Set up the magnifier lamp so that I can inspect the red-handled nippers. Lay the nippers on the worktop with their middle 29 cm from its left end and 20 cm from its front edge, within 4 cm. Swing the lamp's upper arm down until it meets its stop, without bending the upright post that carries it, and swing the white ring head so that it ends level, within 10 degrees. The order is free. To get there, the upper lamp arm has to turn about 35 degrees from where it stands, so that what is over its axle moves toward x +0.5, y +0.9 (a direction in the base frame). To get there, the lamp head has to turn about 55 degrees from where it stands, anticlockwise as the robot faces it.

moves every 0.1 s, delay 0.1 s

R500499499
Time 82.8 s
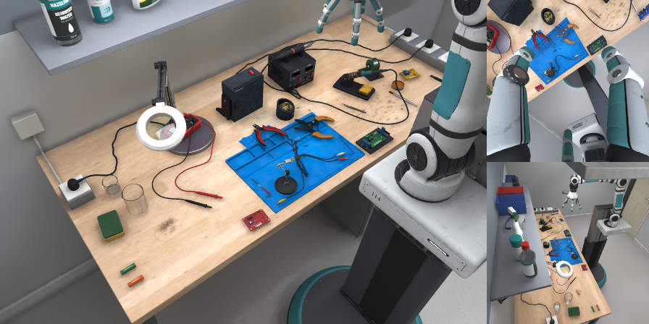C549 R577659521500600500560500420158t500410647i585472647m553573647r447573647l415472647e609589425

Ri502499499l498499499
R499500499i510497495l490497495
Ri519494490l481494490
Ri518494489l482494489
Ri517495487l483495487
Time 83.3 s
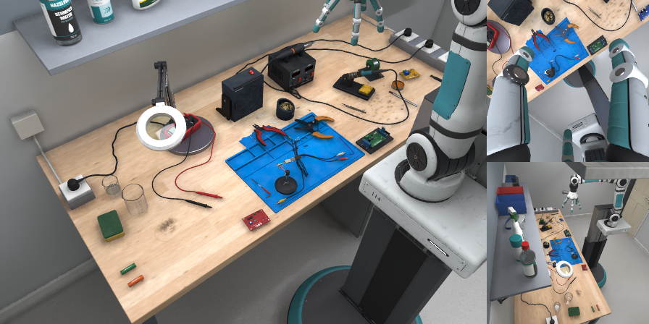C549 R576659521500600500560500420158t500410647i600467640m553573647r447573647l400467640e609589425

Ri509497492l491497492
Ri509497492l491497492
hold
Ri503499497l497499497
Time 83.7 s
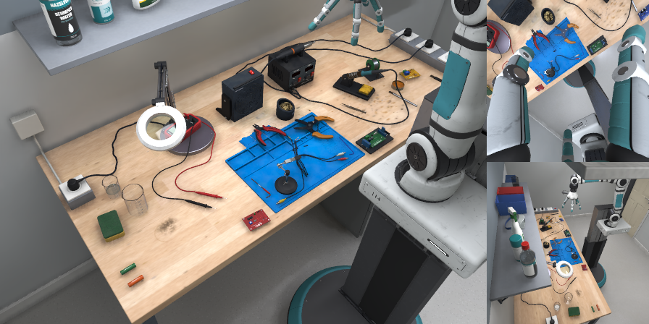C549 R576659521500600500560500420158t500410647i609464632m553573647r447573647l391464632e609589425

R497504500500494500500t500504500i501500499m498497500r502497500l499500499
R492511501500485500500t500507500m496494500r504494500
R487518503500476500500t500510500m494492500r506492500
R484523504500469500500t500510500m494492500r506492500
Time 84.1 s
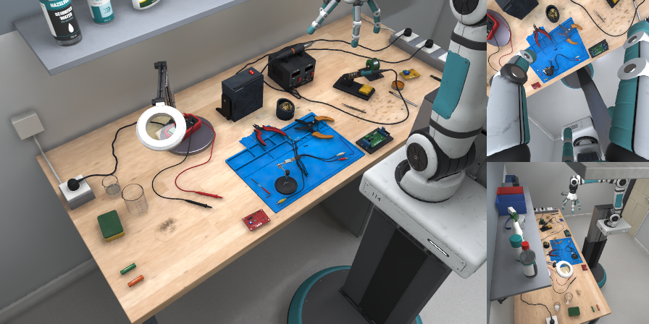C549 R574662522500600500571500430152t500416647i613464629m549568647r451568647l387464629e609589426

R482526504500466500500t500508500m494492500r506492500
R482527504500466500500t500506500m494492500r506492500
R483527504501466500500t500505500m494491500r506491500
R483526505501465501500t500506500m494491500r506491500
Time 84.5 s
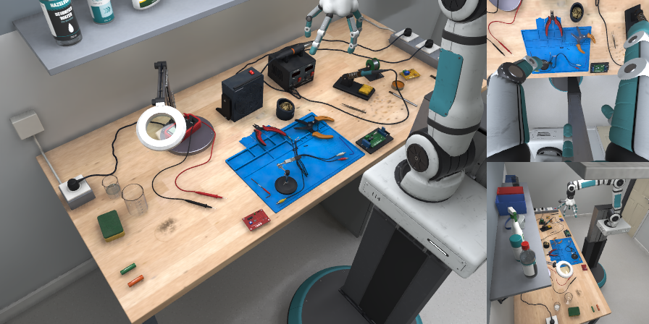C549 R567673524501600499596499472128t500427647i613464629m542558647r458557647l387464629e606590432

R483525504500465501500t500507500m494491500r506491500
R482526504500466500500t500508500m493491500r507491500
R482526504500466500500t500508500m493491500r507491500
R483526505500466501500t500508500m493491500r507491500
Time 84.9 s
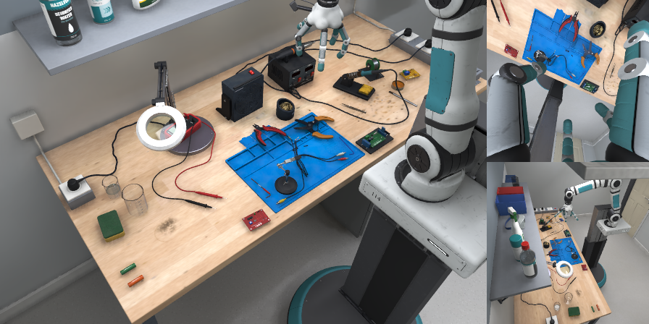C549 R561683526500600500599500517107t500434647i613464629m535548647r465548647l387464629e602592438

R483525504500466501500t500508500m493491500r507491500
R483525504501466500500t500508500m493491496r507491496
R483526504501466500500t500508500m493491492r507491492
R483526504500465501500t500509500m494491489r506491489
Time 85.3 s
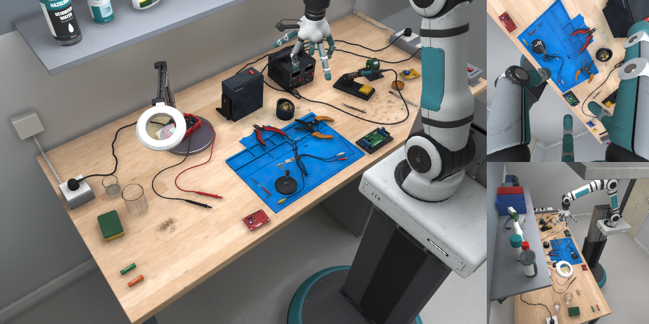C549 R553696529501600500574500568077t500446647i613464629m525535645r475535645l387464629e597595445

R483526504500465501500t500510498m497496494r503496494
R483526504500466500500t500511493m498496494r502496494
R483526504501466500500t500511490
R483526504501466501500t500509491m499498497r501498497
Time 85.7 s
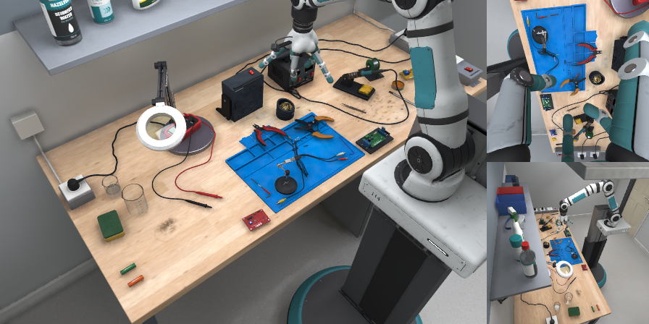C549 R545708532501600499531500595056t500460642i613464629m520527635r480527635l387464629e591600452

R483525504500466501500
R483525504500465500500t500503496
R483526504500465500500t500501500i499500500m499499499r501499499l501500500
R483526503500466500500t500503500i496501503m497496498r503496498l504501503
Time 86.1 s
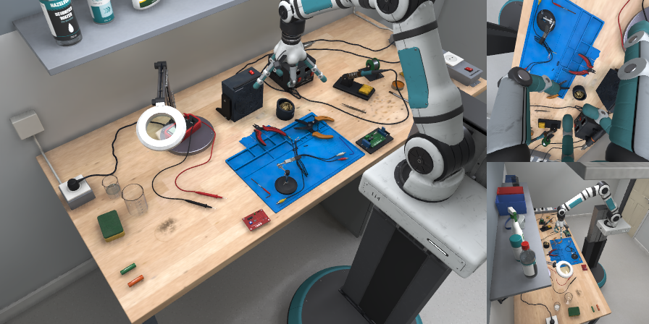C549 R539717534500600500486501599049t500467635i613464629m519526633r481526633l387464629e585605458

R484526503501466501500t500500499i501500499m500500501r500500501l499500499
R484526504501466501500t500500498
R484528504500466500500m501502501r499502501
R483530504500465500500
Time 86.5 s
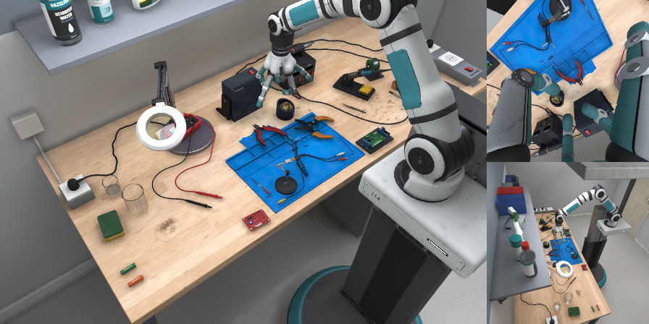C549 R531731536500600500435500576047t500468633i613464629m519525633r481525633l387464629e579612464

R484532504500465501500
R485535503501466501500
R486540503501467500500
R488546502501468500500
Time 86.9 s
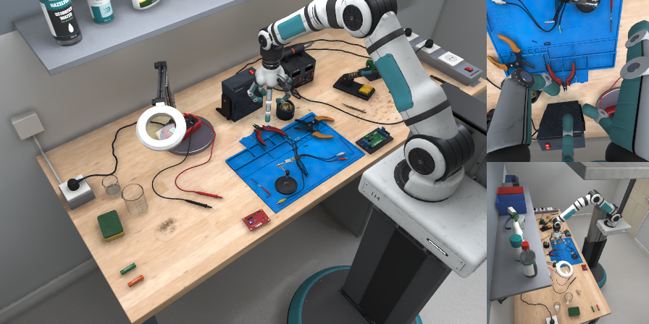C549 R524746539500600500406500534048t500468633i613464629m519526633r481526633l387464629e573622471

R492550502500474501500
R497552500500481501500
R500547499500487500500
R500537498501491500500
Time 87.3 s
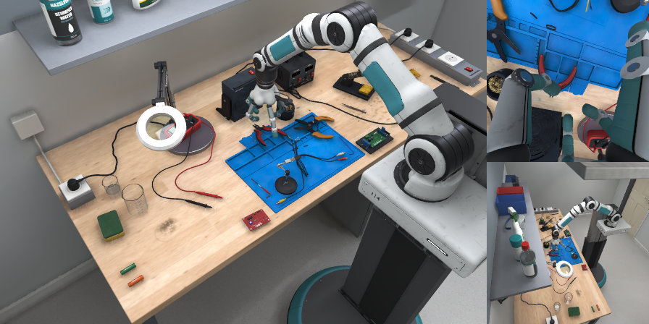C549 R521767540500600499400500499048t500468633i613464629m519526633r481526633l387464629e567636477

R500522499501494501500
R501509499
hold
hold
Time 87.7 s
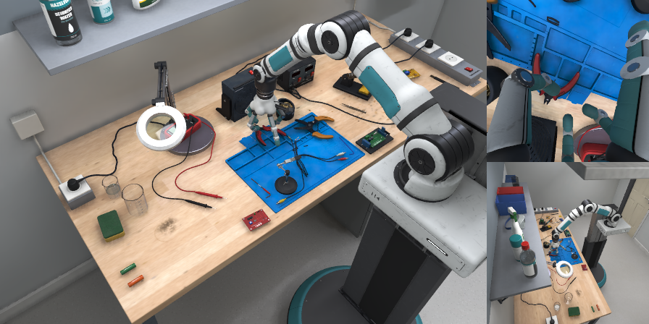C549 R521776540500600500400500492048t500468633i613464629m519526633r481526633l387464629e565643480

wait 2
R500498498
hold
R501498498
hold
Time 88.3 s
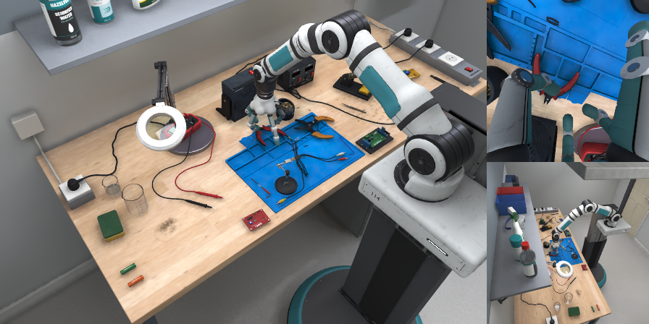C549 R521775539500600500400500492048t500468633i613464629m519526633r481526633l387464629e565643480

hold
R499501500
R496509502t500504499m498497499r502497499
R493520505t500502499i499500501m499499499r501499499l501500501
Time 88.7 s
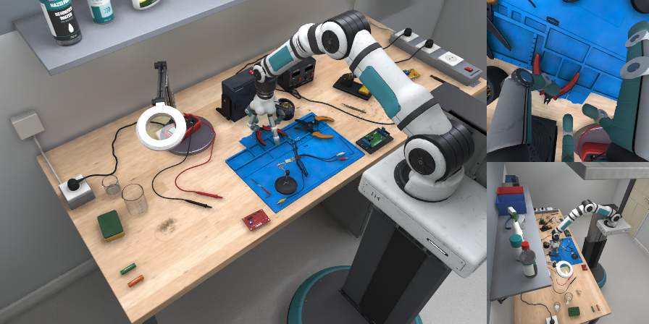C549 R521776540500600500400500492048t500468633i613464629m519526633r481526633l387464629e565643480

R491530507t500508496i496501503m496494496r504494496l504501503
R490534508500501500500t500501500i500499500m499498500r501498500l500499500
R493531505i500499500m499499500r501499500l500499500
R497526502t500499502i502499499m500501502r500501502l498499499
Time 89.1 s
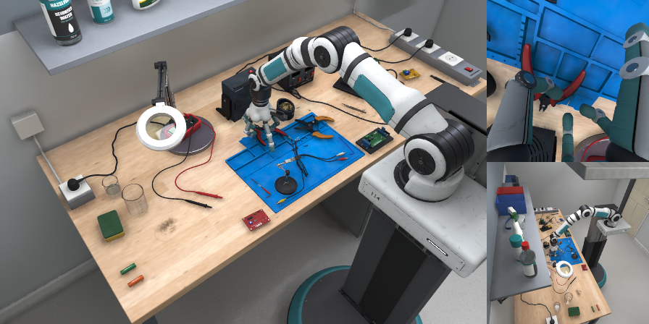C549 R517789543500600499400500493039t500473631i612463630m516522631r484522631l388464630e562655483

R500519500t500500501
R501514499
R500507499
Rl498500498
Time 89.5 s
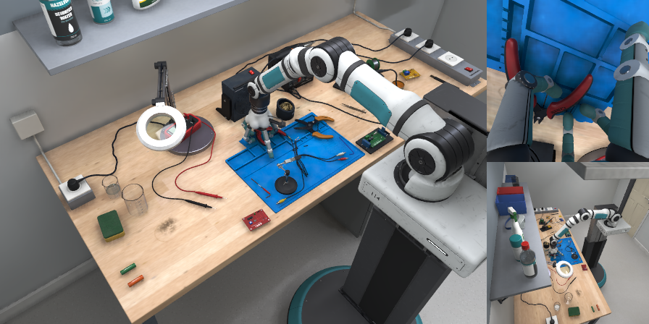C549 R516797543500600499400500493040t500472633i611463630m516523633r484523633l389463630e561664484

R500500499i502500498
Rt500502500m499499500r501498500l498500498
Rt500505500m497496500r503495500
Rt500508500m495493500r505493500l498499498
Rt500510500m494491500r506491499
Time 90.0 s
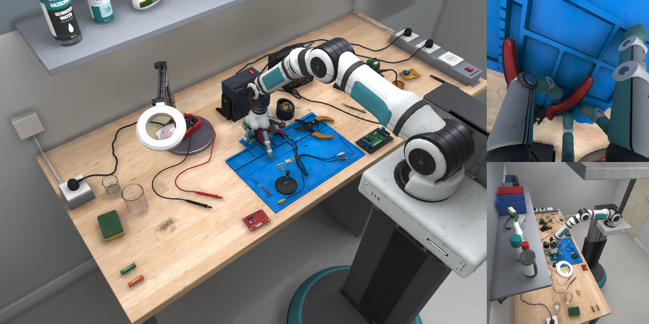C549 R516797543500600499400500493034t500475632i611464631m515521632r486520633l390464631e561665484

Rt500511500m493490500r507491499
Rt500501499i502499498m499498499r502498498
Rt500505494i499500500m497497495r504493493l501500501
Rt500511488i497501503m494492490r507488488l505501504
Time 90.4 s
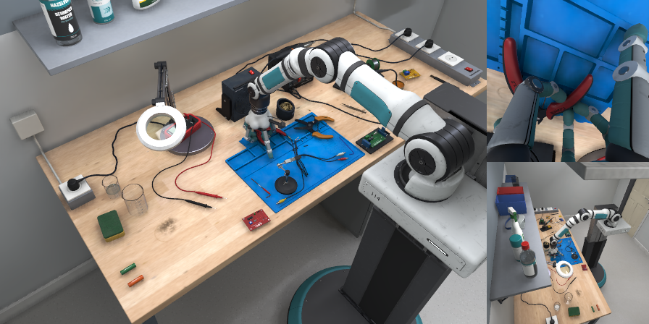C549 R516797544500600499400500493020t500482633i610464632m510514632r490515633l388464630e561664484

R501498499t500513489i494502505r507488489l507502506
R501492499t500513491i495502504m494491494r507486490l506502505
R500484499i495502504l506502505
R500477499i495502504m496491495l506502504
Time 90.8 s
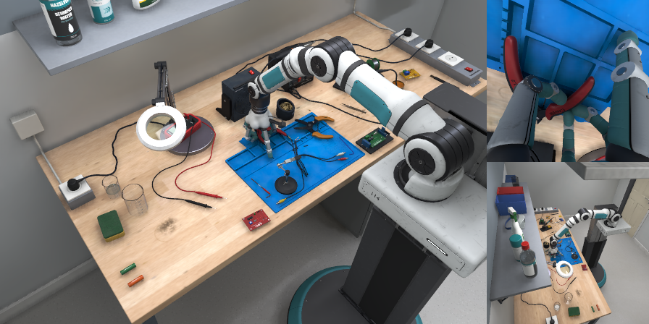C549 R516795544500600499400500493016t500484630i604466637m508512629r491514631l395466636e561664484

R500473499t500514490m496491494r507486489
R500474499i498500501l503501502
R500479500l505502503
R501488499
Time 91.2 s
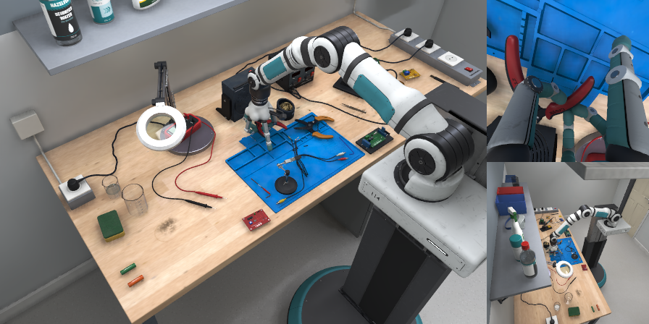C549 R516785543500600500400500493015t500484631i599468641m507512630r492514632l401467640e562655483

R501495499
Ri503499498m496490494r506485489l504501502
hold
R499497498r506485488l503501502
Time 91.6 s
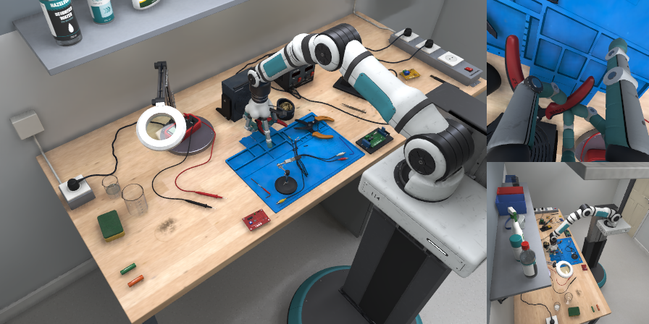C549 R516783544500600499400500493015t500484631i597468642m507512630r491514632l406469643e562653482

R496485492501499500500m497490494l503501501
R491473484501497500500
R484469471500495500500
R479474460500493500500r505485488l501501501
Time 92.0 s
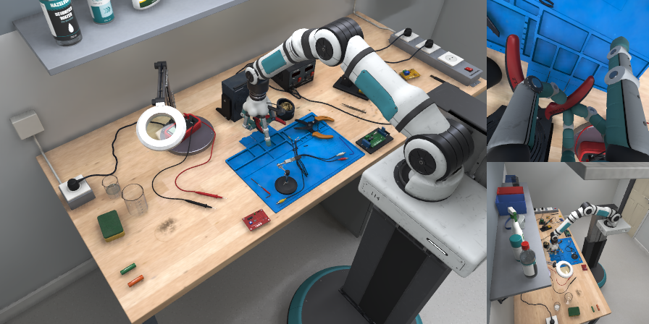C549 R513776539500600500400500490015t500483631i598468641m508512630r491513632l410470645e562648480

R476484452500492500500
R475493449500491499500
R475498449499491499500
R475499449499491500500
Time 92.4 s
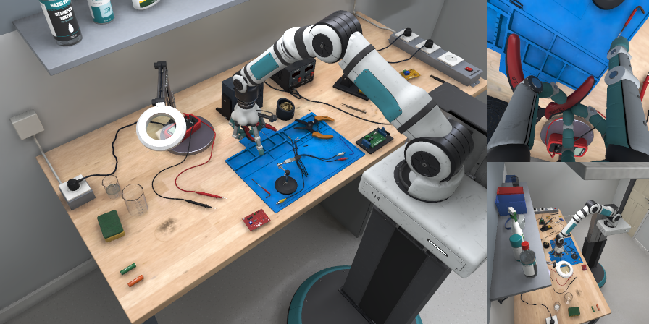C549 R503771519500600500402501478015t500483631i598468641m507512630r491513632l411471645e557638470

R475499449500491501500
R475499449500491500500m498490494r505484487
R475498449500491500500
R475499449500490500500
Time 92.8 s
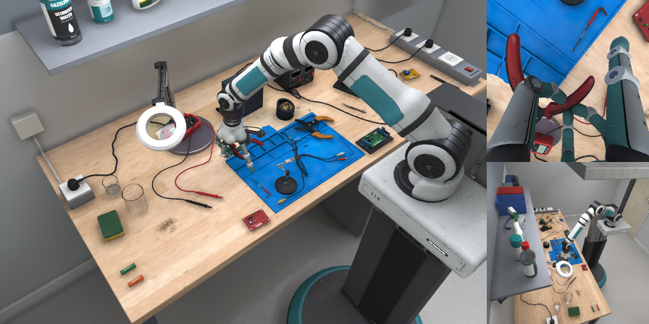C549 R491771498501600500406501465015t500483631i598468641m507512630r491513632l411471646e550634459

R475499449499490500500
R474499450499491500500
R473499451500491501500
R471499452500490501500
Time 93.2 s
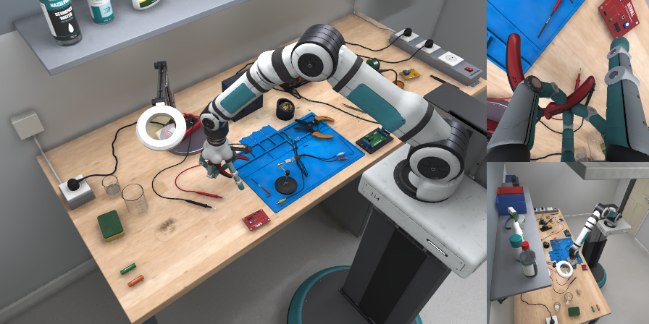C549 R479771477501600500412501452015t500483631i598468641m507512630r491513632l411471646e544634448

R469499453500490500500m499491495l500500499
R468499454499490500500
R467499456499491500500
R466501458500491501500
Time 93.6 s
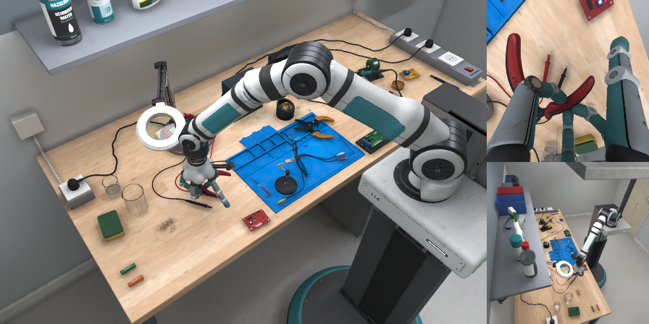C549 R465771457501600500420501440015t500483631i598468641m508512631r491513632l411471645e537638437

R467509461500491501500
R471519466500493501500
R480531477500496500500
R488538487500498501500t500515488m500491495r504483486
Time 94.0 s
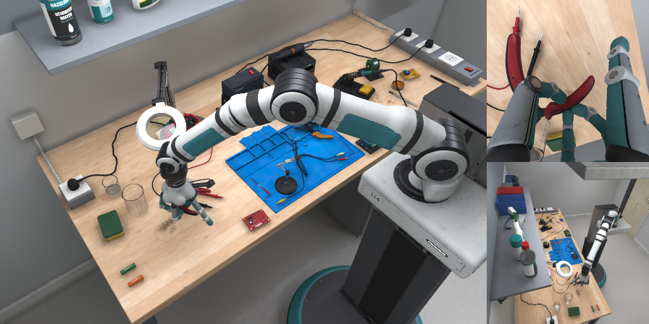C549 R451777442501600500427501431015t500483631i598468641m508512631r491513632l411471645e530649429

R494539494
R497534496
R500526498
R501518499t500512491i501500499m499494497r504487490
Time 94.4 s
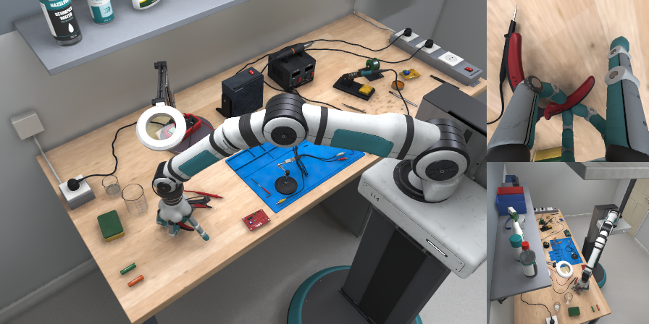C549 R448793439501600500428501431015t500483631i598468641m508512631r490513632l411471645e526665427

R501509500t500504497m500497499r501495497
Rt500499500i501500500m501500500r499500500
Rm501500500
Rt500500499m501501500r499501500
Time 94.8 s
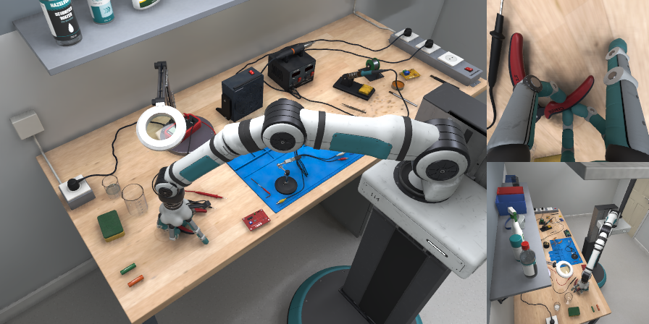C549 R448797439500600501428500431018t500481632i597469642m508512631r490514633l410471644e526669427

Rt500500499m501501500
Rt500498499m503503500r498503499l499500500
Rt500497499m503503500r498503499
Rt500498500m502502500
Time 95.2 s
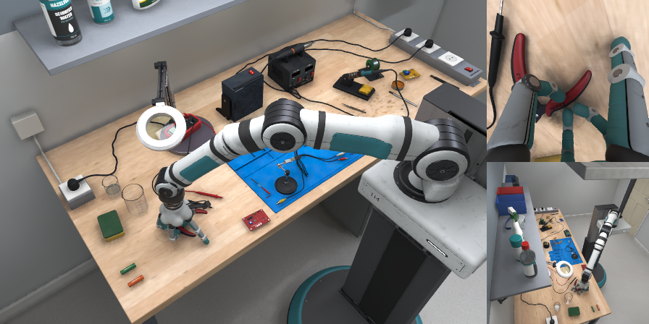C549 R448797439500600501428500431022t500480631i598468641m510514631r489516632l410471644e526669427

Rt500501500r499501500l499500500
Rt500501500
hold
Rl500500499
Rl500500499
Rl501500500
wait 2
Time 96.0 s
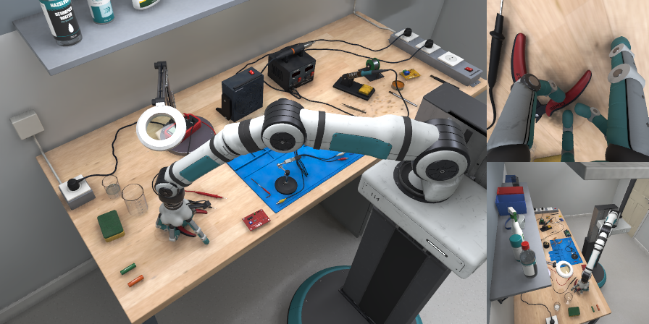C549 R448797439500600500428500431025t500479631i598468641m511516631r487517632l408470643e526669427

R502499500l502500501
hold
R502499500
hold
R502499500l502500501
hold
R502491500t500496501i506498496m503504501r498503501l494498497
R502476500t500493501i510497492m505506501r496505501l485495491
R505464506500498500500t500494501m505506501l484495490
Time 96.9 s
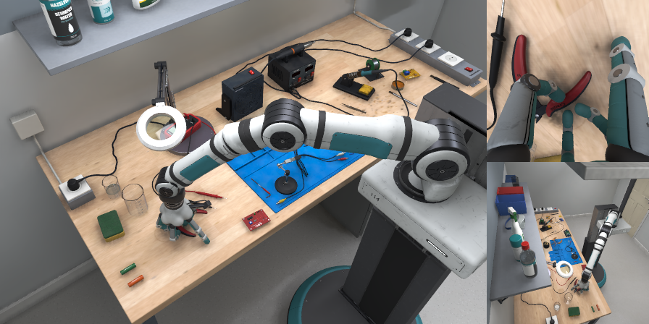C549 R448796439500600501428500431027t500478631i599468640m511517631r487518632l408470643e526668427

R512460515501495500500i504499497r498503500l489496492
R520464526502492500500i505498496l492497494
R526472535503489500500i504499497l495498495
R530478539503487500500i504499496l496499497
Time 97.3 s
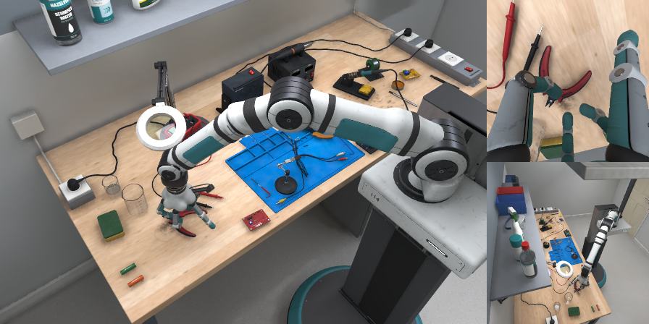C549 R453781445499600502433501426039t500473632i606466635m516522632r484522633l391465633e530652429

R531480540504487500500i504499496
R530479540504487500500
R529478540504486500500i505498495
R527475541504486500500
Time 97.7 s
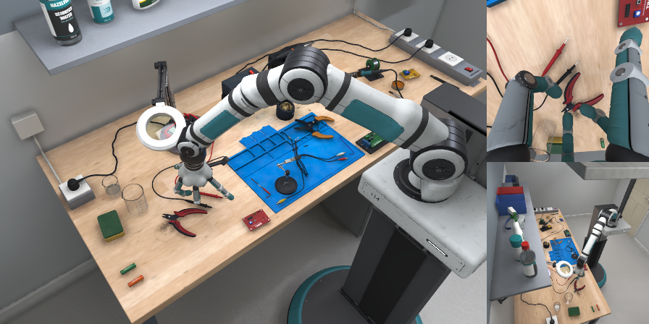C549 R464773460498600506446504416039t500472632i607465634m516523632r484522633l387463629e537638437

R525473541505485500500i505498495
R521470540504484501500
R518467539504484501500
R513463539504484501500i502499498
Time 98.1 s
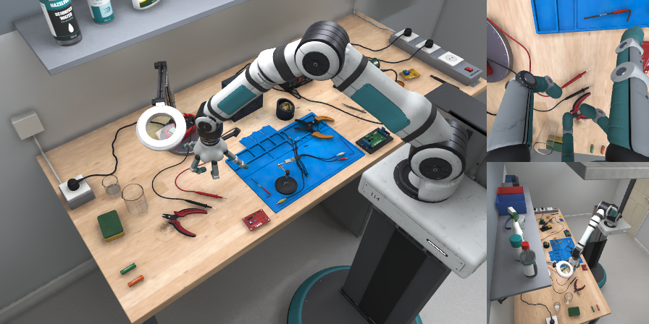C549 R475763477496599511466509406039t500472632i608465633m516523632r484522633l387464629e546627443

R509461537504484501500
R504459535503483501500
R500457533503483502500
R497456532503483502500i504499496
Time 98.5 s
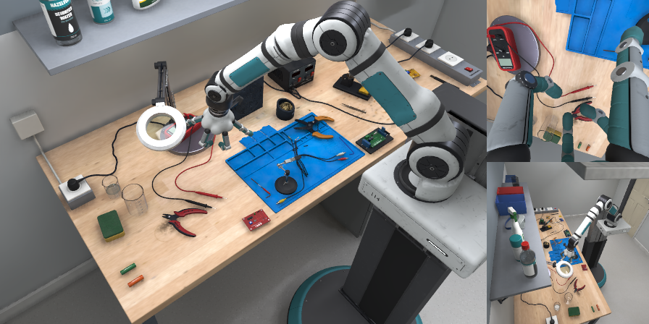C549 R479745496490598515493514401039t500472632i608465633m516523632r484522633l387464629e555619447

R496455530503483502500
R494456530503484502500i503499498
R492457530503484502500i505499496
R483465526502486501500i504499496
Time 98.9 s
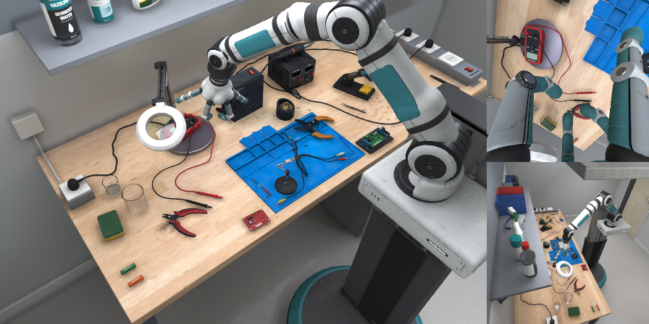C549 R477727509483597516517518403039t500472632i609465633m516523632r484522633l387464629e561615449

R472479521501490501500
R466493514501495501500
R467500508
R477502502
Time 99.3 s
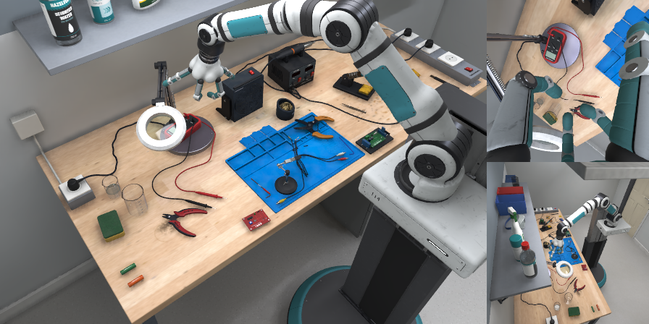C549 R467717519479597514531520407039t500472632i612464629m516523632r484522632l387464629e557621454

R490501500
hold
hold
hold
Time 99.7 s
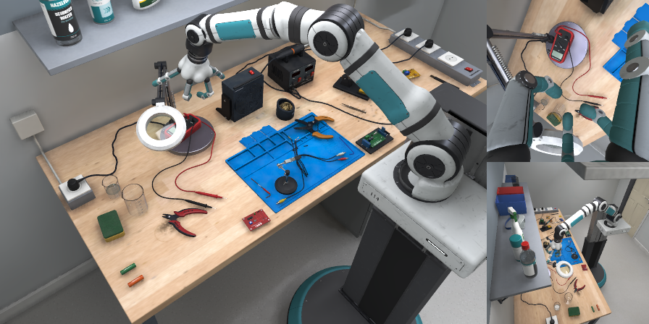C549 R460718520479597515531521407039t500472632i613464629m516523632r484522632l387464629e553626455

R501513500
R501528500
R502538501
R501538503l499500499
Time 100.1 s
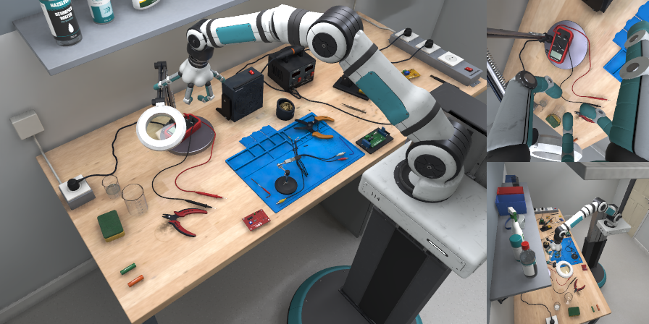C549 R460724520479597515531521407039t500472632i613464629m516523632r484522632l387463629e552628456

R503542506l506502506
R502541510500500498500l507502507
R501533512l511502511
R502524511
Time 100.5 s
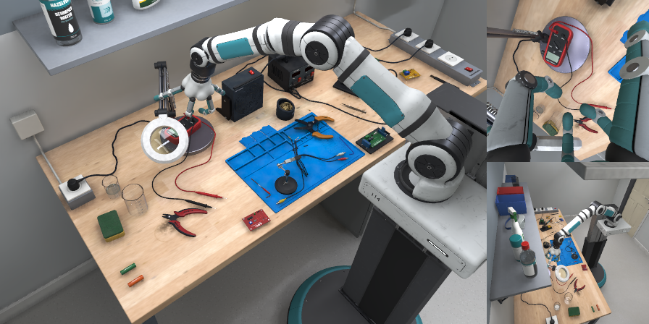C549 R460739523477596515531522408039t500472632i613464629m516523632r484522632l380463622e549636459

R503518510l512501511
R503515509l513501512
R503510506l514501513
Rl513500511
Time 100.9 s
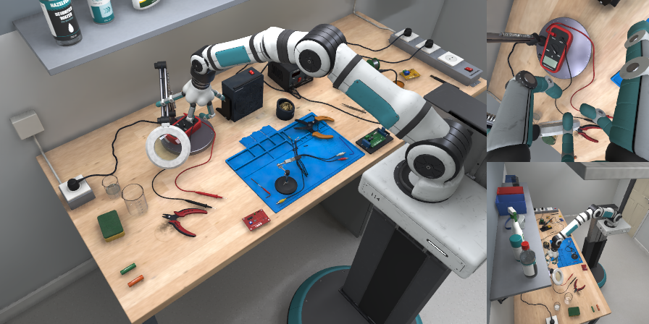C549 R459747526477596515532522408039t500472632i613464629m516523632r484522632l381463623e547643462

Rl516501513
Rl516500512
R508502501
R520498500l515500511
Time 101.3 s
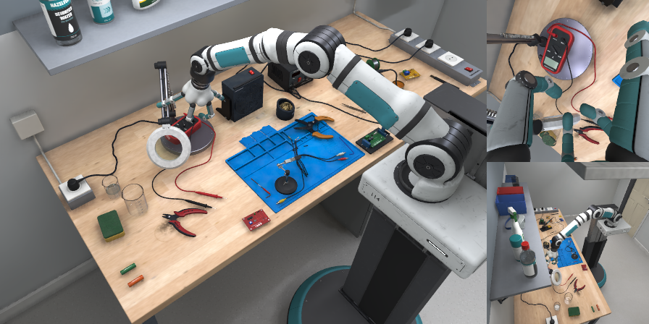C549 R458747527476596515532523408039t500472632i613464629m516523632r484522632l385464627e547643462

R533494499l516500511
R543496496498502497500l516500511
R543505493497502495500l517500511
R525521490497501495500l495500496
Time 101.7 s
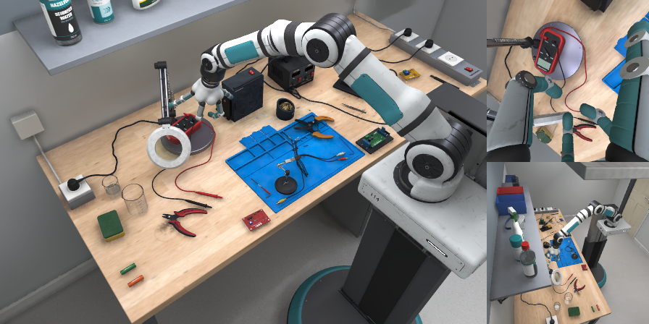C549 R469745526477596515532522408039t500472632i613464629m516523632r484522632l399464638e553634462

R508541487497501494500l487500491
R499553486496500493500l485499489
R497553486496500494500l490499492
R499550485497500495500l493498494
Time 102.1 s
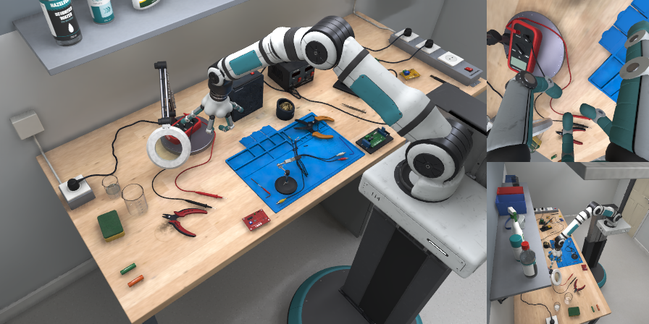C549 R475760521485598510533514407039t500472632i613464629m516523632r484522632l396466637e550640463

R500547482497500496500l496499496
R500540475
R500530470501500501500l496499497
R500514465503500505500
